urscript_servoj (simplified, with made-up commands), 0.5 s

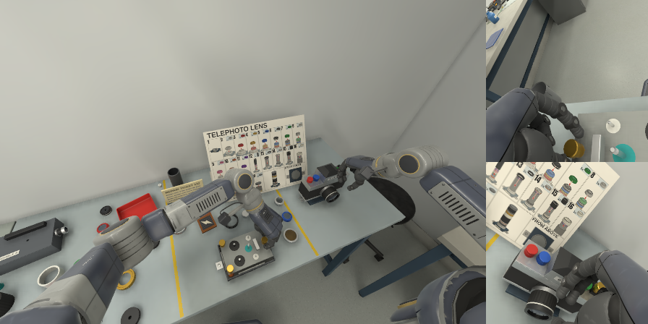R joints 86 73 -87 96 74 -58 -1, 484 -399 191, 0 0 -100, 99 17 0, 21, tips 14 29 124, 23 64 125, 7 65 125, -10 40 66, -21 39 60. L joints 0 53 -71 64 85 -79 -78, 375 -112 73, 0 0 -100, 68 74 0, 3, tips -1 -34 125, 30 -58 125, 7 -44 71, -10 -41 64, -22 -40 58. Torso joints 688. Base. Camera 114 -11 702, 70 -8 -71, -11 -99 0
right: servoj([1.5052, 1.2680, -1.5164, 1.6833, 1.2830, -1.0042, -0.0127])
right: rq_move(199)
right: set_thumb([0.014, 0.029, 0.124])
right: set_index([0.023, 0.064, 0.125])
right: set_middle([0.007, 0.065, 0.125])
right: set_ring([-0.010, 0.040, 0.066])
right: set_little([-0.021, 0.039, 0.060])
left: servoj([-0.0052, 0.9284, -1.2323, 1.1225, 1.4866, -1.3858, -1.3599])
left: rq_move(248)
left: set_thumb([-0.001, -0.034, 0.125])
left: set_index([0.030, -0.058, 0.125])
left: set_middle([0.007, -0.044, 0.071])
left: set_ring([-0.010, -0.041, 0.064])
left: set_little([-0.022, -0.040, 0.058])
set_torso([0.688])
set_base([0.000, 0.000, 0.0000])

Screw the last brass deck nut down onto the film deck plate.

right: set_thumb([0.015, 0.029, 0.124])
right: set_index([0.023, 0.065, 0.126])
right: set_ring([-0.010, 0.040, 0.065])
right: set_little([-0.021, 0.040, 0.059])
left: servoj([-0.0057, 0.9279, -1.2320, 1.1200, 1.4864, -1.3854, -1.3623])
left: rq_move(229)
left: set_thumb([0.015, -0.031, 0.124])
left: set_index([0.015, -0.062, 0.124])
left: set_ring([-0.010, -0.041, 0.063])
left: set_little([-0.022, -0.040, 0.057])
set_base([0.000, 0.000, -0.0001])
